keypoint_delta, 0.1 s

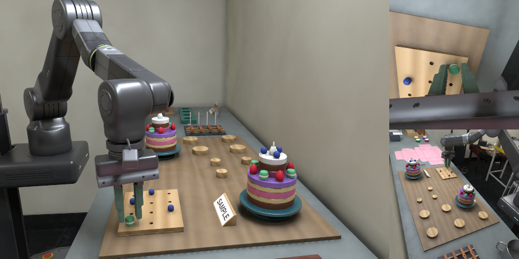R -128 308 528, -1 100 0, -93 -1 -38, 23. Base. Camera 357, 0 25 97, 100 0 0

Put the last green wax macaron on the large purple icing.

R500513500505500502495500498 B500500500
